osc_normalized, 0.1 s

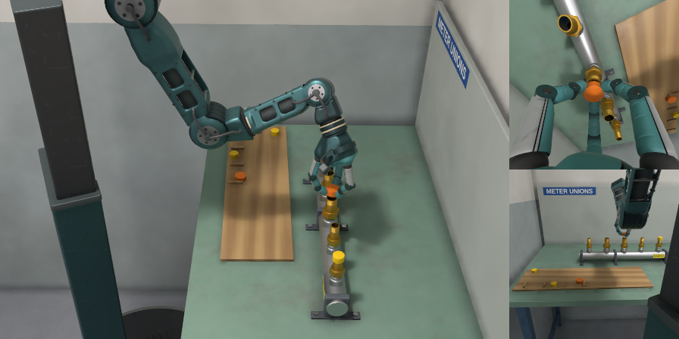R 460 -214 992, 0 0 -100, -27 96 0, 25, tips 0 -21 151, 17 10 152, -19 11 152. Base. Camera -158 -1288 1960, 29 75 -60, 93 -36 0

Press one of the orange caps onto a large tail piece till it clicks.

[-0.003, 0.001, -0.010, 0.000, 0.000, 0.000, 0.86, 0.000, 0.000, 0.000, 0.000, 0.000, 0.000, 0.000, 0.000, 0.000, 0.000, 0.000, 0.000]
